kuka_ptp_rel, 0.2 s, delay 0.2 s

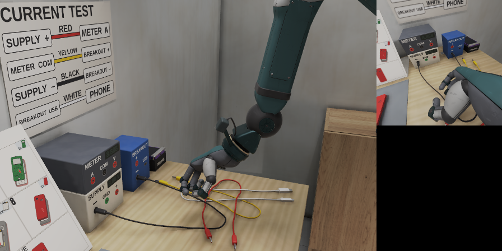R joints -21 41 128 -30 75, 527 215 913, 17 69 -71, 79 -53 -32, 14, tips 17 27 106, 17 67 108, 6 44 74. Torso joints 714. Base. Camera 256 855 1330, 37 -87 -33, -92 -39 0

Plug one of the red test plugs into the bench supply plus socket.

PTP_REL {A1 -0.93, A2 2.48, A3 4.33, A4 -8.32, A5 -11.13}
GRIP(14.7)
